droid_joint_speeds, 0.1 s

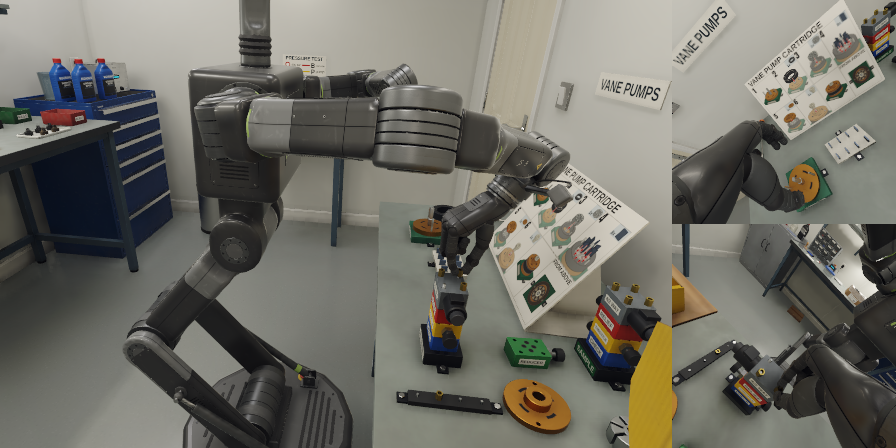R joints 101 34 -111 81 121 -107 -146, 423 -231 173, 0 0 -100, -98 -20 0, 0, tips 15 37 124, 16 57 125, 7 44 70, -10 40 62, -21 39 56. L joints 93 58 -82 132 62 -85 73, 414 190 247, 0 0 -100, -100 2 0, 72, tips 15 -3 125, 23 -90 126, 6 -91 126, -10 -40 66, -22 -39 59. Torso joints 317. Base. Camera 245 -865 530, -7 91 -41, 99 9 4

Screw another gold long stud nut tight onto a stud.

[0.06, 0.50, -0.01, 0.12, 0.59, 0.81, 1.54, 1.00, 0.000, 0.000, 0.000, 0.000, 0.000, 0.000, 0.000, 0.001, -0.013, 0.001, -0.001, -0.012, 0.000, 0.000, 0.000, 0.03, 0.00, 0.02, 0.00, 0.04, -0.02, -0.01, 0.24, 0.000, 0.000, 0.000, 0.000, 0.000, 0.000, 0.000, 0.000, 0.000, 0.000, 0.000, 0.000, 0.000, 0.000, 0.000, -0.012, 0.000, 0.000, 0.00]
